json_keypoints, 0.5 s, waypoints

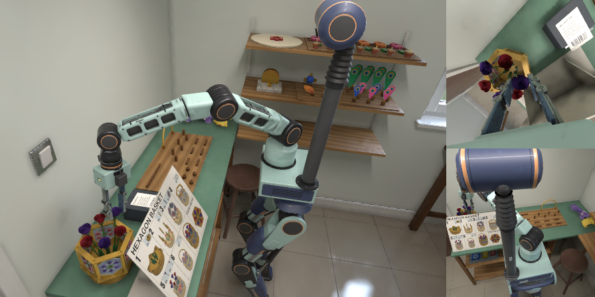R 577 403 232, 4 9 -99, -42 -90 -10, 39. Base. Camera 149 1045 970, 10 -83 -55, -99 -15 6
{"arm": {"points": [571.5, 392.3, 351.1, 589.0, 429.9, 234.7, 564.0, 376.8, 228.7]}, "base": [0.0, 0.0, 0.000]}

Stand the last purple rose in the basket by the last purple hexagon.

{"arm": {"points": [572.6, 394.7, 338.7, 588.8, 429.6, 222.0, 566.3, 381.9, 216.6]}, "base": [0.0, 0.1, 0.000]}
